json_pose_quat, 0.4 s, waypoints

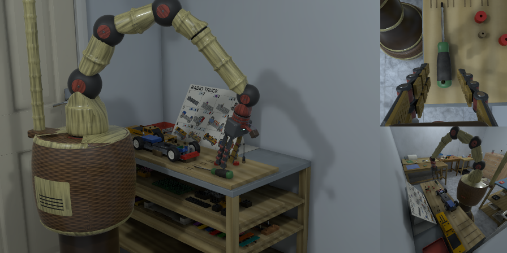R 239 -498 93, 10 34 -94, 95 -30 0, 50. Camera -1469 -1260 697, 85 46 -25, 47 -88 -1
{"arm": {"position": [0.239, -0.498, 0.093], "rotation": [0.107, -0.794, -0.581, -0.143], "gripper": 0.050}}

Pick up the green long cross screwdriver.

{"arm": {"position": [0.240, -0.497, 0.090], "rotation": [0.104, -0.794, -0.582, -0.140]}}
